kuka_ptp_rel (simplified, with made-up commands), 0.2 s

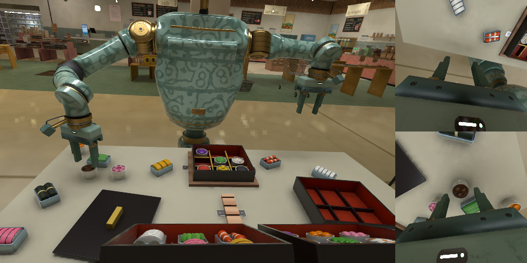R joints 39 58 -42 102 99 -110 -89, 435 -367 63, 1 0 -100, -40 -92 -1, 58. L joints 115 98 -107 136 127 -114 77, 289 396 211, 0 0 -100, 0 -100 0, 52. Torso joints 358. Base. Camera 1019 -77 447, -90 8 -42, 6 100 7

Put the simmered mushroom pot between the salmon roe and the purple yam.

L: PTP_REL {A1 -0.06, A2 0.17, A3 -0.09, A4 -0.14, A5 -0.20, A6 0.40, A7 -0.57}
